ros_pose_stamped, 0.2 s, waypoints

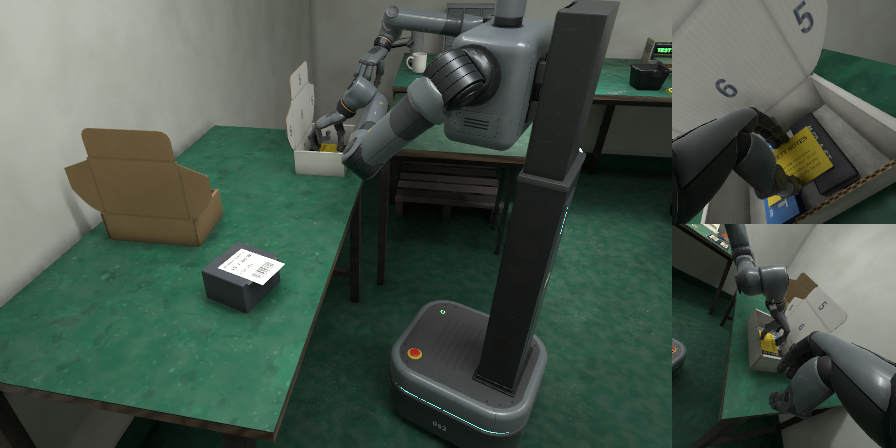R 566 -290 179, 2 17 -99, 15 97 17, 31, tips 17 23 123, 26 70 125, 6 71 125, -15 71 121. L 573 -26 47, 2 1 -100, -92 -39 -2, 54, tips 16 -12 124, 27 -81 125, 6 -84 125, -13 -42 58. Base. Camera -259 1156 662, 48 -70 -54, -83 -55 -2
right_pose: {position: {x: 0.5660, y: -0.2902, z: 0.1794}, orientation: {x: 0.077, y: 0.993, z: 0.086, w: 0.004}}
right_gripper: {position: 0.0310}
right_thumb: {thumb_x: 0.0172, thumb_y: 0.0230, thumb_z: 0.1234}
right_index: {index_x: 0.0256, index_y: 0.0701, index_z: 0.1246}
right_middle: {middle_x: 0.0056, middle_y: 0.0710, middle_z: 0.1247}
right_ring: {ring_x: -0.0147, ring_y: 0.0708, ring_z: 0.1210}
left_pose: {position: {x: 0.5731, y: -0.0265, z: 0.0474}, orientation: {x: -0.835, y: 0.550, z: -0.005, w: 0.009}}
left_gripper: {position: 0.0540}
left_thumb: {thumb_x: 0.0161, thumb_y: -0.0117, thumb_z: 0.1238}
left_index: {index_x: 0.0266, index_y: -0.0808, index_z: 0.1247}
left_middle: {middle_x: 0.0056, middle_y: -0.0836, middle_z: 0.1248}
left_ring: {ring_x: -0.0134, ring_y: -0.0417, ring_z: 0.0584}
base: {forward: 0.0000, left: 0.0000, turn_left: 0.000}

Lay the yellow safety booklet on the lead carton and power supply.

right_pose: {position: {x: 0.5662, y: -0.2899, z: 0.1792}, orientation: {x: 0.084, y: 0.993, z: 0.085, w: 0.007}}
right_gripper: {position: 0.0307}
right_thumb: {thumb_x: 0.0172, thumb_y: 0.0234, thumb_z: 0.1234}
right_index: {index_x: 0.0257, index_y: 0.0700, index_z: 0.1246}
right_middle: {middle_x: 0.0056, middle_y: 0.0704, middle_z: 0.1247}
right_ring: {ring_x: -0.0150, ring_y: 0.0705, ring_z: 0.1211}
left_pose: {position: {x: 0.5731, y: -0.0263, z: 0.0472}, orientation: {x: -0.834, y: 0.551, z: -0.005, w: 0.007}}
left_gripper: {position: 0.0678}
left_thumb: {thumb_x: 0.0170, thumb_y: -0.0047, thumb_z: 0.1239}
left_index: {index_x: 0.0276, index_y: -0.0888, index_z: 0.1247}
left_middle: {middle_x: 0.0056, middle_y: -0.0898, middle_z: 0.1247}
left_ring: {ring_x: -0.0132, ring_y: -0.0405, ring_z: 0.0665}
